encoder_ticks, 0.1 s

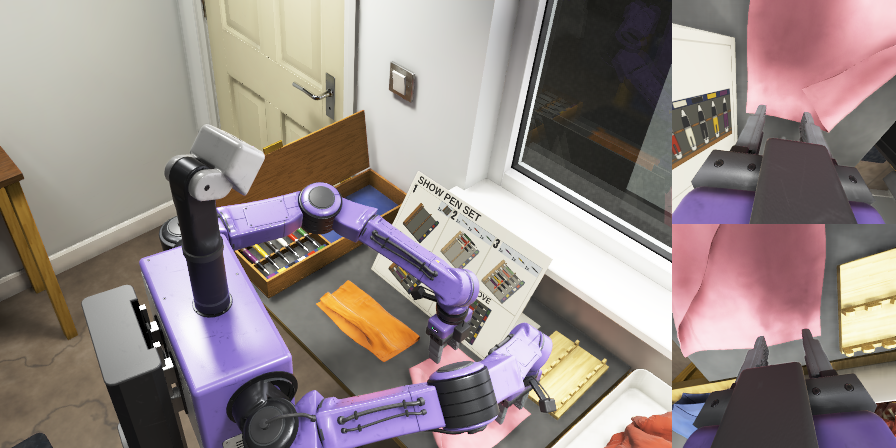R joints 116 26 34 80 -35 -66 -52, 580 -233 52, -1 1 -100, 98 18 0, 50. L joints 93 1 71 63 -52 -89 10, 546 -41 51, -1 1 -100, -97 -24 1, 50. Torso joints 726. Base. Camera -117 -810 1309, 34 67 -66, 89 -45 0
3362,2345,2437,2957,1650,1303,1451,50,3102,2059,2853,2762,1458,1031,2162,50,726,0,0,2048

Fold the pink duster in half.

3358,2346,2436,2950,1647,1305,1447,50,3096,2051,2854,2748,1452,1036,2158,50,726,0,0,2048
